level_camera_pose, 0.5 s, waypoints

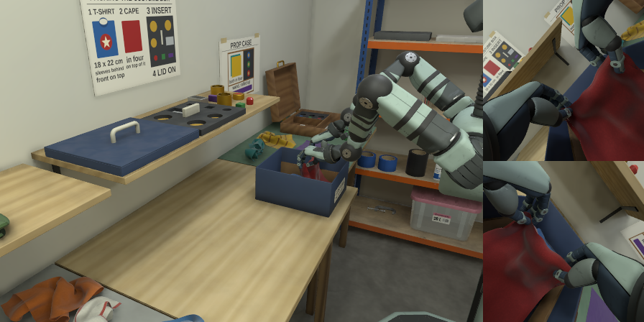R 290 552 1343, -8 100 -4, -93 -6 36, 0, tips 13 35 103, 17 47 106, 4 47 105, -11 41 102. L 229 544 1253, -37 86 34, 70 50 -50, 0, tips 13 -38 102, 18 -49 105, 3 -48 105, -10 -43 103. Base. Camera 693, 0 39 92, 100 0 0
R572638586492600496407494536000t500500500i500500500m500500500r500500500 L557636563463586534570550450000t500500500i500500500m500500500r500500500 B500500500

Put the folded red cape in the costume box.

R560650592499600495406501534000t501514493i500488496m500495498 L544648570464589529574546451000t501488495i499512496m500504498
